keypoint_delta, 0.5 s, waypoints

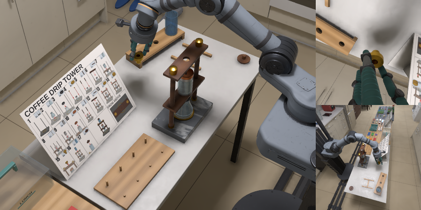R -83 1197 1356, -19 93 30, 47 35 -81, 49. Base. Camera 1369, 0 74 67, 100 0 0

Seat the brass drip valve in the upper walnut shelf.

R592350423485502482496498499
